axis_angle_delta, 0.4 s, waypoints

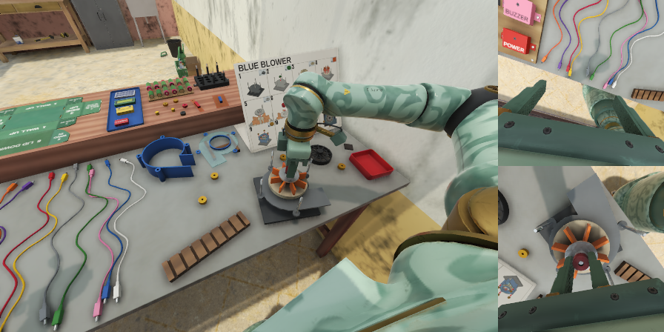R 390 -321 132, 0 0 -100, -79 61 -1, 24. L 447 347 292, 0 0 -100, 0 -100 0, 110. Base. Head -31 47. Camera 145 -41 525, 58 -35 -73, -51 -86 0

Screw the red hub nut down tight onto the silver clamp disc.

right position: 0.0 0.0 0.0; rotation: 0.04 0.11 0.99 3.1; gripper: 3.9
left position: 0.1 0.0 0.0
base: 0.0 0.0 0.0
head: 0.1 0.0
